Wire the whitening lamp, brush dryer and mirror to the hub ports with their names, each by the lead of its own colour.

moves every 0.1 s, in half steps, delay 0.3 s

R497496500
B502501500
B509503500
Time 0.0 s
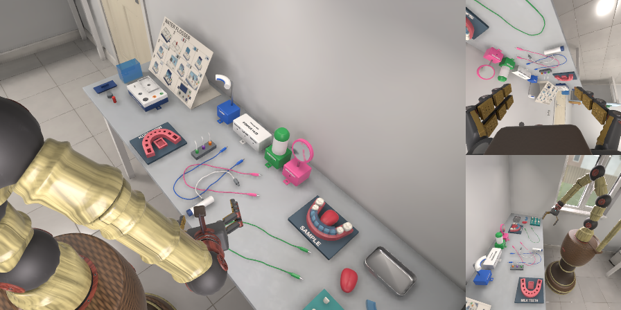C550 R485696360495558581403516482132e428569311

B518505500
B527508500
R500500506 B534510500
B540512500
B543513500
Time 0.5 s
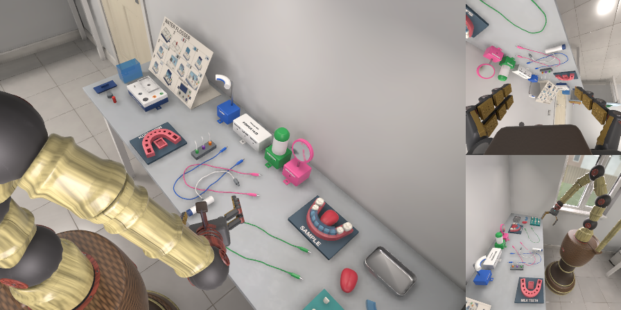C550 R486695364495558581403516482132e430569315

B545514500
B544514500
B540513500
B535511500
B528508500
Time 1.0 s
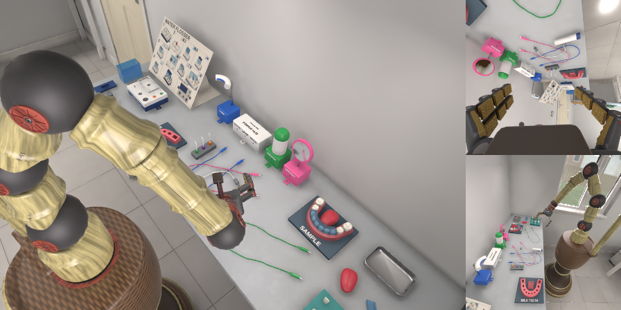C550 R495696385494558581403516482132e438570334

B520505500
B510503500
hold
hold
hold
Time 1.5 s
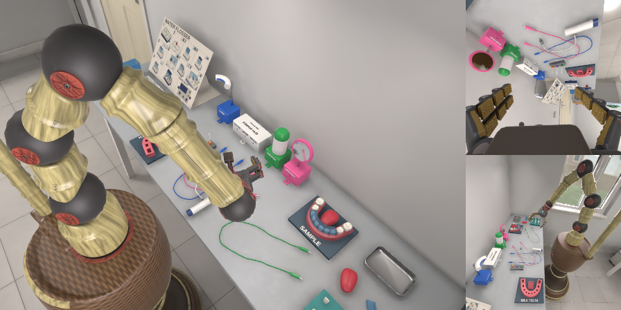C550 R500696400494559581403516482132e443569349

hold
hold
hold
hold
hold
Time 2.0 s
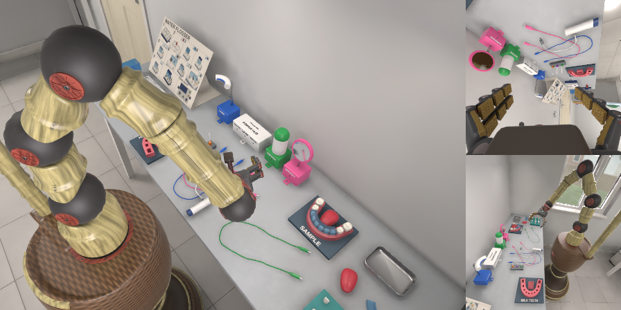C550 R500696399494558581403516482132e444569350

R494504516499498499460
R491514533496492496460
R488524554490478488460
R485530563485466481500
R486532568481456474500
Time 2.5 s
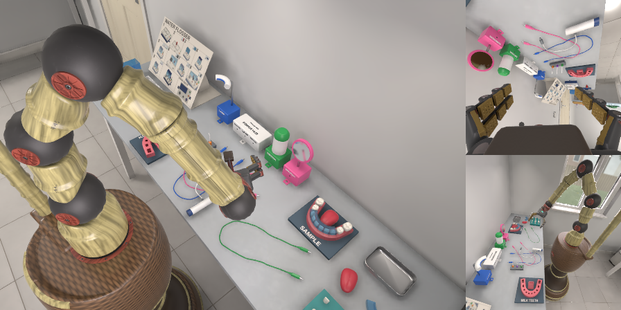C550 R500697401494559581403517480132e444570351

R484532564480452471500
R485528563482450470460
R484528561482450470460
R485528563482450470460
R485530563485450469460
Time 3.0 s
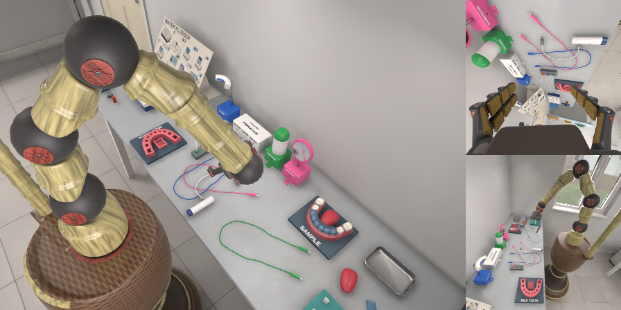C550 R497705417481572566421528446115e448571360

R487530561486448471460
R488530560486448471460
R488528560486448471460
R487528561487448469465
R488528560489448471500
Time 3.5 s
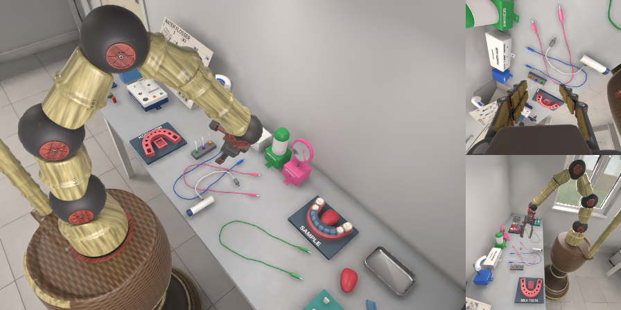C550 R494714433476586544462533414069e449573373

R487528559489446471500
R490526558489446471500
R488526560489446471500
R490526558489448474500
R490528558489448474500
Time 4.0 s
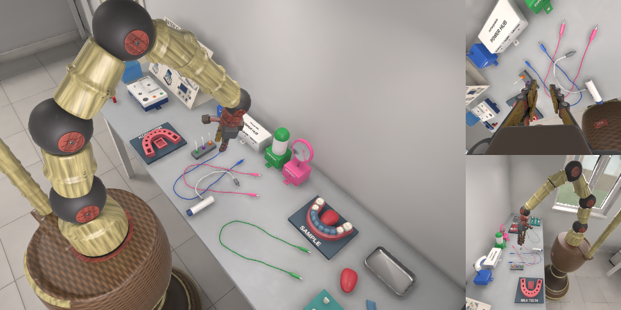C550 R492722449483596523514526404030e449577387

R491528560490448472500
R490530561490448472500
R488530566494462480500
R488530566497476489500
R494522551500490494500
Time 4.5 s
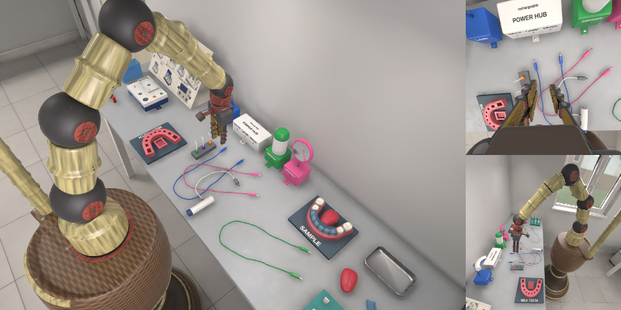C550 R490730465499600509560507421030e446582402

R496514531
R496504513
R497500503
hold
hold
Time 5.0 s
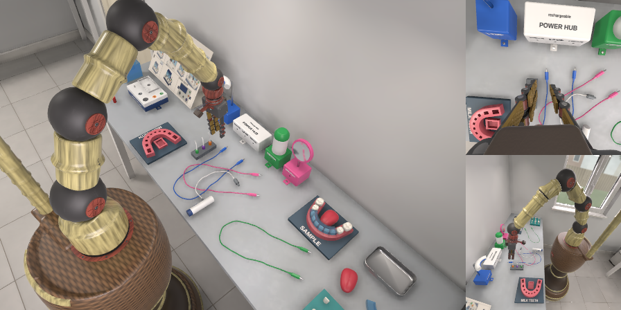C550 R488736478506600506572499431030e444588414

hold
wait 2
R500494494
hold
R501494496
hold
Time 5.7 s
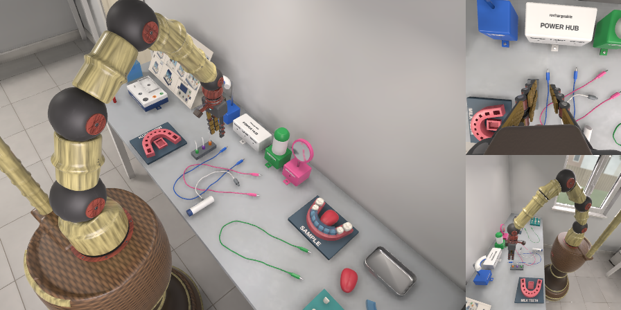C550 R488737479506600506572500431030e444589415

hold
hold
R503512494500500500493
R505530491
R508554488
R512568490
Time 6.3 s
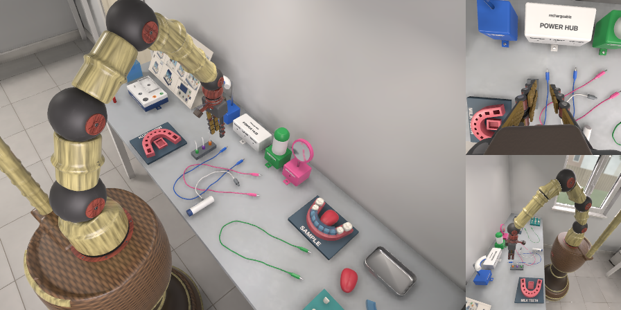C550 R488736478506600506572500431030e444589414

R511578488
R508576491
R504560493
R503544494
R501528496
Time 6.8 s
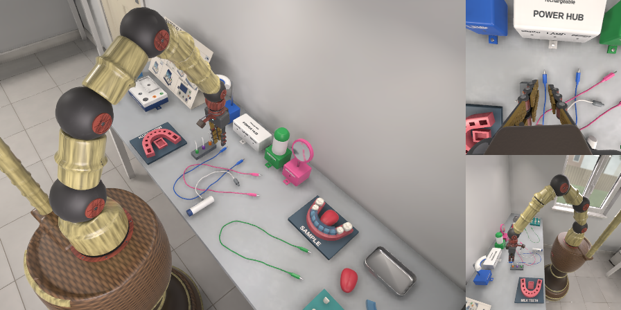C550 R490751477506600506572500431023e450597420

R500520497
hold
hold
R500500497500502500478
hold
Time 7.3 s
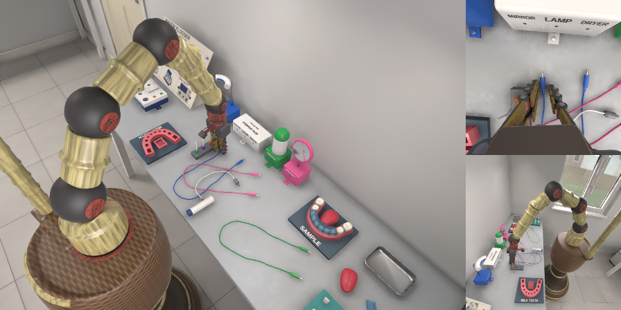C550 R490762476506600506572500431023e453605424

hold
hold
hold
R501500496
hold
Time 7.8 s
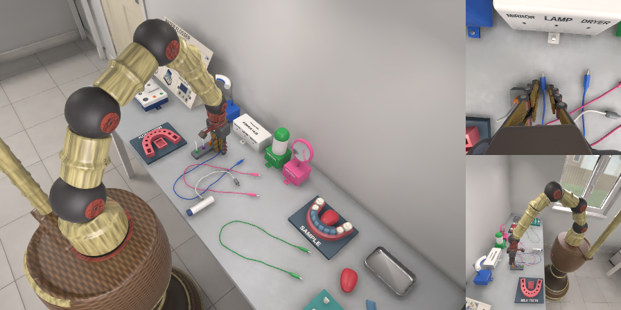C550 R490762476505600506571500430020e453605424

hold
hold
hold
hold
hold
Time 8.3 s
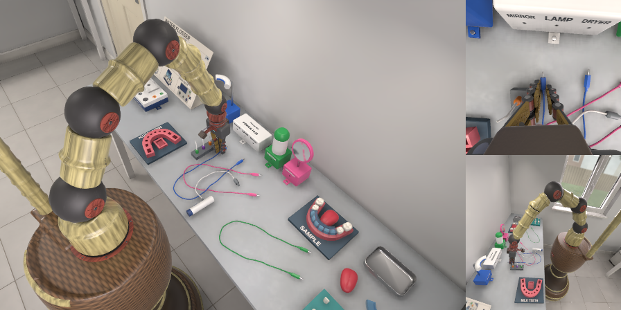C550 R490763476506600506571500430012e453605424

R509490505
R516480518
R526478537
R525484550501502499500
R511490559501504499500
R490490567503506497500
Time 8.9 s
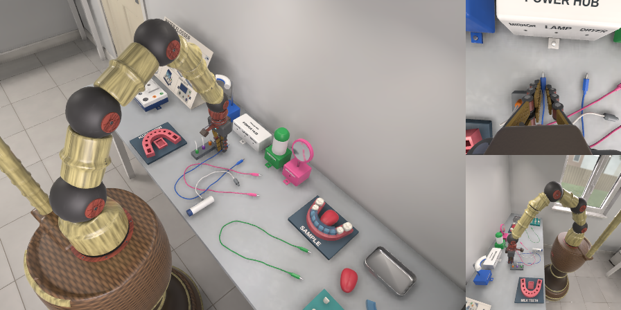C550 R493761479506600506571500430011e454605424

R463492572503506497500
R445490577503506497500
R432486573503506500500
R430482566503506500500
R440482556503506500500
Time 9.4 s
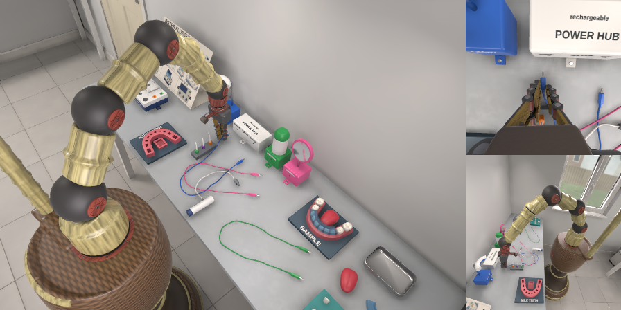C550 R491759496508599506569499427011e451609431

R454482547503504500500
R479486540
R501490537
R515496528
R519498520
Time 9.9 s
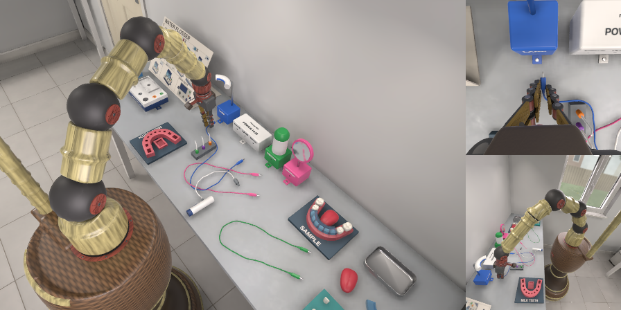C550 R476756511510599507565499424011e441610438

R513496509
R507496501
R501494499
R500494497500502500500
hold
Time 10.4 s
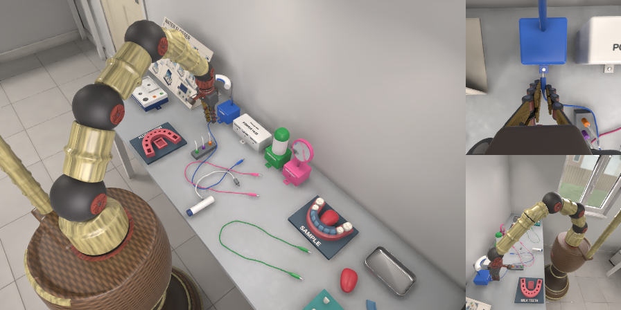C550 R479756517509599507565500424011e442614441

hold
R509498502
R513496507
R514496508
R513496507
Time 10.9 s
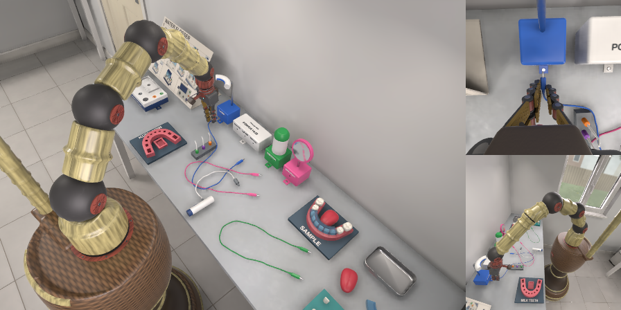C550 R479756517509599507565500424011e442614441

R513496507
R516494509
R520494513
R525492517503500497500
R525490517504500496500
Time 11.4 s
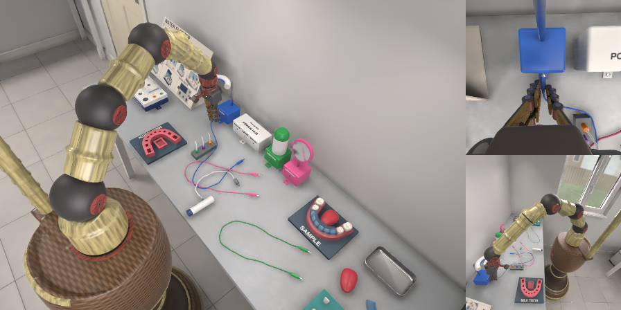C550 R483756520509599507564500424011e444616442

R525488517507500495500
hold
R520486516
hold
R515488511
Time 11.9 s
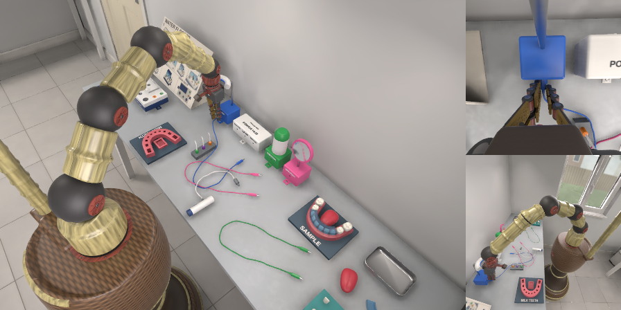C550 R485756522508599507565500424012e446619443

R506490503504500496500
R497494497503500497500
R496494496
R497494494
hold
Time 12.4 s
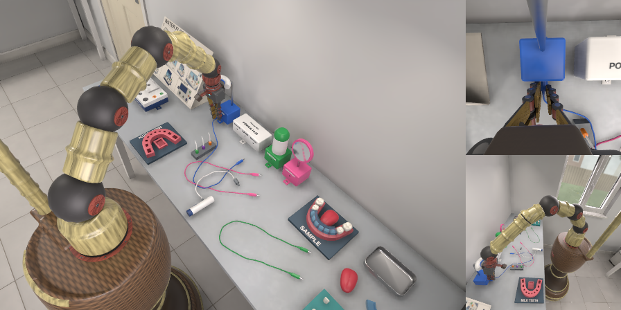C550 R486755522509599507565500424010e446619443

hold
R497494494
R497496494
R495496493
hold
hold
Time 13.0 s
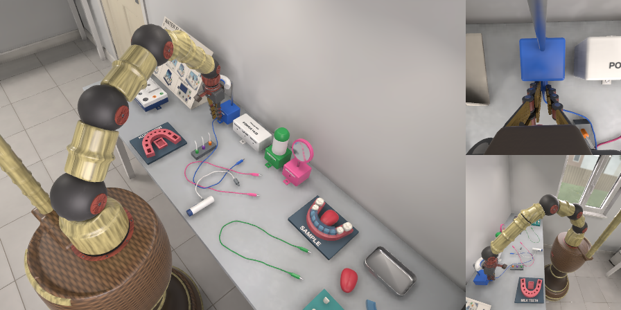C550 R486756522510599508565500424010e445618442

hold
R495496493499500501520
hold
hold
hold
hold
